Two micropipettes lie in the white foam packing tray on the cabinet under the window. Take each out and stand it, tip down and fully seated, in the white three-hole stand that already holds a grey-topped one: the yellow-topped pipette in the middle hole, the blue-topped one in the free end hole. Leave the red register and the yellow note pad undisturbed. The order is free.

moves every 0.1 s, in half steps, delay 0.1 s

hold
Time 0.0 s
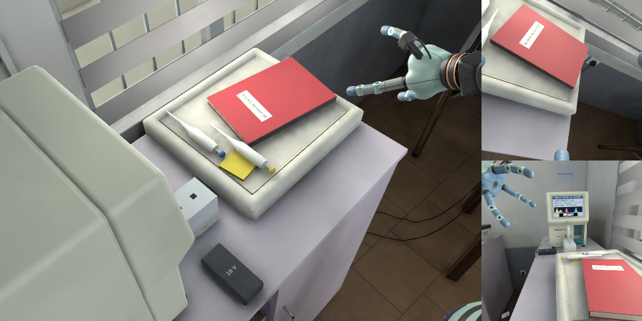C552 R568640418450556566579498562142t500418647i571541647m429541647e649608306

R500502500
Re500488500
Re500478500
Re501474502
R497504502
hold
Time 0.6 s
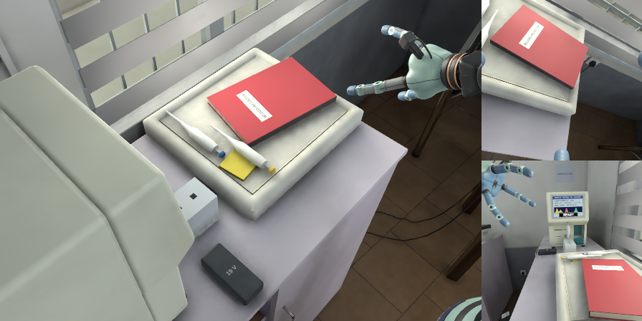C552 R568639419450556566579498562142t500418647i571541647m429541647e650604306

hold
hold
hold
hold
R497502500503496498500t500505500i495497500m505497500
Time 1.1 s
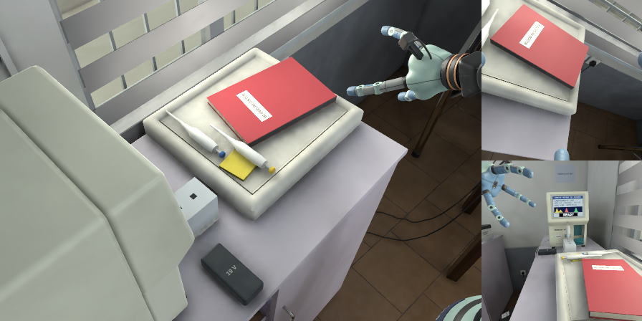C552 R568640418450556566579498562142t500418647i571541647m429541647e650604307

R495502496506490495500t500512500i490494500m510494500
R488504497508482491500t500511500i490494500m510494500
R479508498513474488500t500509499i491495499m509495499
R476508498517470485500t500506500i491495500m509495500
R476508495517468485500t500505500i490495500m510495500
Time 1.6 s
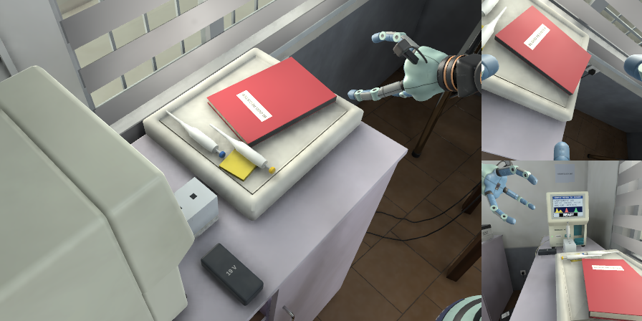C552 R565641418445555563570488571121t500431647i559534647m441534647e649604307

R476508495517468485500t500506500i490494500m510494500
R475508496517468485500t500507500i490494500m510494500
R475508496517468485500t500508500i490494500m510494500
R476508495517468485500t500508500i490494500m510494500
R476508495518468484500t500508500i490494500m510494500
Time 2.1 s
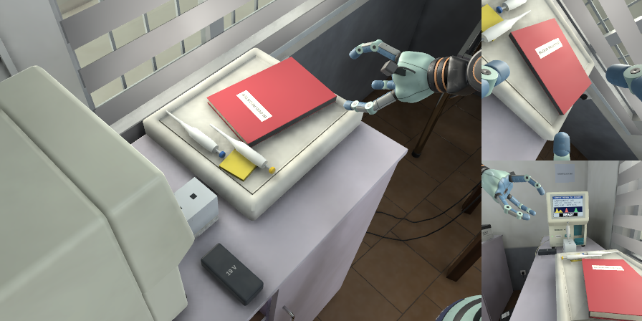C552 R557643416435554553540465585089t500442647i543525647m457525647e645603311

R476510495518468484500t500509500i490494500m510494500
R476510498517470485500t500509500i495497500m505497500
R476510498517470485500t500511500i495497500m505497500
R475510496517468485500t500512500i496498500m504498500
R475512496515468484500t500501500i498499500m502499500
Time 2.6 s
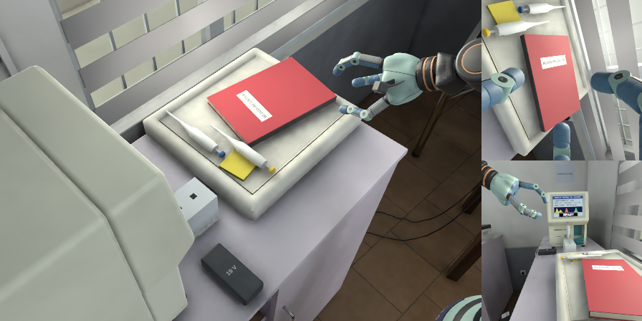C552 R551646415430556544512449585065t500455647i533519647m467519647e642603315

R475514496517468485500t500507498i488493496m512493496
R475516496517468485500t500505500i499500500m501499500
R475516496517468485500t500511498i490494497m510494497
R475518496517470485500t500502501i505503502m495503502
R475518496517470485500i504502501m496503501
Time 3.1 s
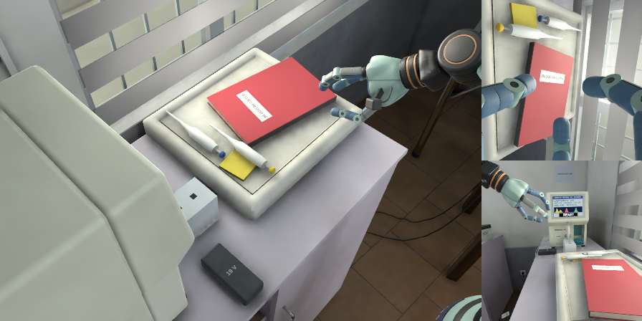C552 R544650414427561531479437575046t500466646i526515646m474515646e638602323

R475518496515468484500
R475520496517468485500
R475522496518468484500
R475522496518470484500
R475522496517470485500
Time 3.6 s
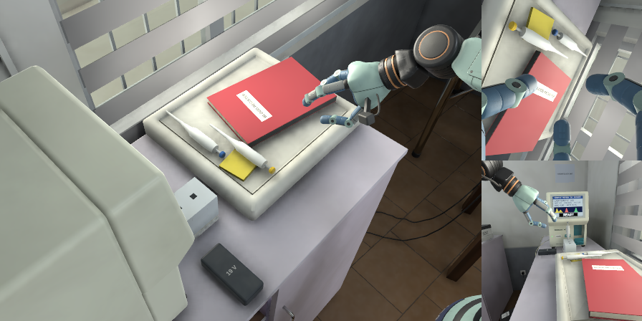C552 R537656412430569520447432550052t500466647i530517647m470517647e632603332

R475524496517470485500
R473526497517468485500
R474528495515468484500
R474528495515470484500
R473528497517470485500
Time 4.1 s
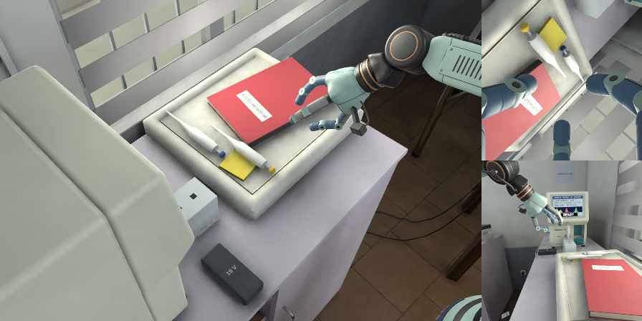C552 R530663411435575512428435524052t500466647i530517647m470517647e626605338

R473530497517468485500
R473530497517468485500
R473528497517470485500
R474530499517470485500
R474530499517470485500
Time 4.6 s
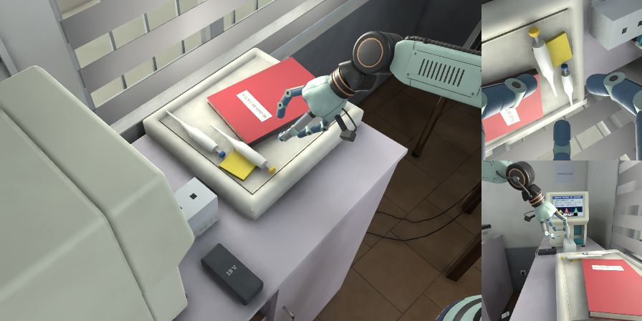C552 R523671410444583507417445491052t500466647i530517647m470517647e618608345

R474530502517470485500
R474532502517470485500
R475532503517470485500
R475532506517468485500
R475534513518468484500
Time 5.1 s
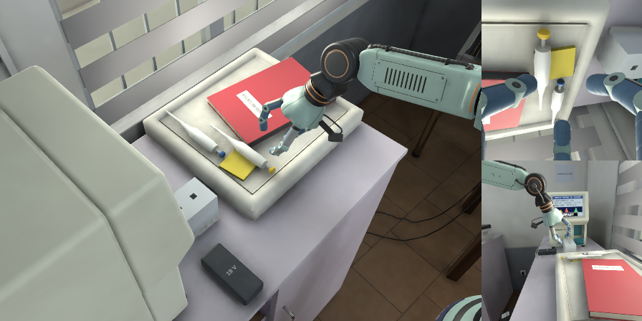C552 R517680410455589506417461459052t500466647i530517647m470517647e609612350

R477536517517470485500
R479534515515472487500
R483528515513478488500
R488520511508484491500
R492512506506490495500
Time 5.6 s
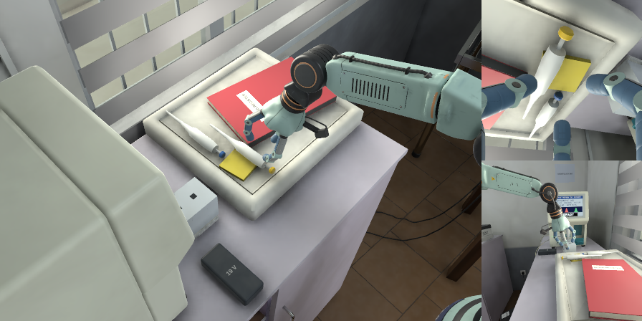C552 R511689415467594509429481432052t500466647i530517647m470517647e598619356

R497504502
hold
R501500502
hold
hold
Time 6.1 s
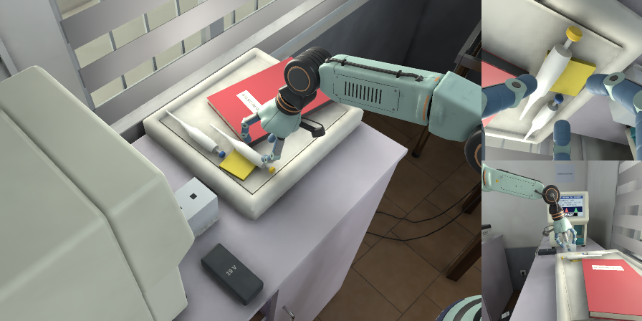C552 R510690415468594510431484430052t500466647i530517647m470517647e598620357

hold
R492508506500498500500
R482518513
R473530520
R468534524500498500500
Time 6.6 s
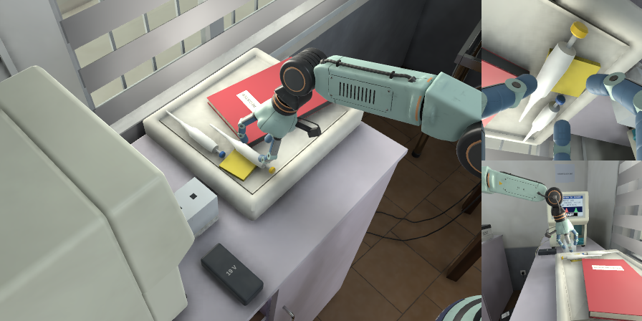C552 R506694418468594509431483429052t500466647i530517647m470517647e594623359

R474536519
R487536512500498500500
R495532506
R497530502
R498522501
